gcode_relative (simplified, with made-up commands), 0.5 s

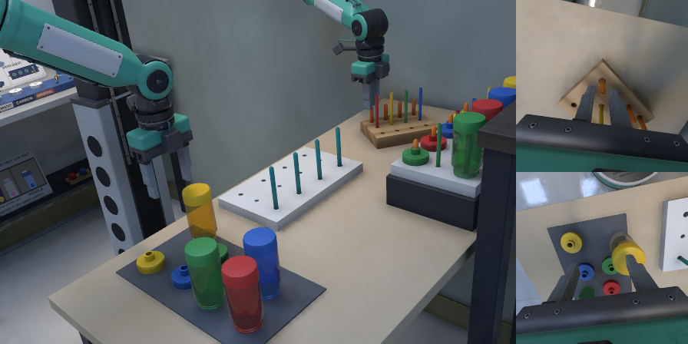R 414 -269 154, 1 0 -100, 8 100 0, 70. L 483 391 88, 0 0 -100, 8 100 0, 22. Base. Camera 1153 -837 626, -60 66 -46, 78 62 -11

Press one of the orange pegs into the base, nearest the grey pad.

T2 G91 G1 X-0.1 Y0.5 Z-24.2 A-0.1 B0.2 C0.0 S22.0
